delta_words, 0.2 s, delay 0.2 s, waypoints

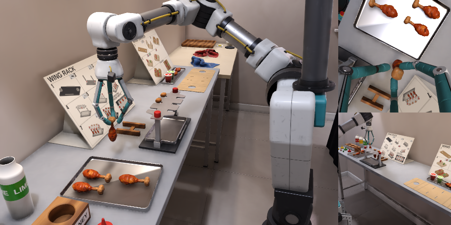R -180 397 785, 0 100 0, -97 0 23, 23, tips 0 -17 198, 16 8 199, -17 9 199. Base. Camera 1399, 0 43 90, 100 0 0

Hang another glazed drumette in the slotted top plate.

R right 75 up 3 away 93 cw 7 close 15t500500500i495499499m504499499 B500499500
